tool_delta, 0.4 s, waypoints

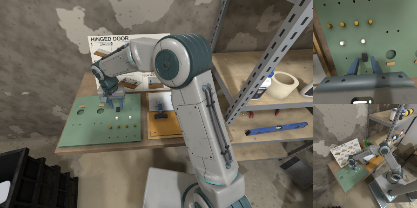R -197 553 446, 0 100 0, -100 0 -8, 36. Base. Camera 587, 0 77 64, 100 0 0

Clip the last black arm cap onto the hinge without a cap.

R500500519
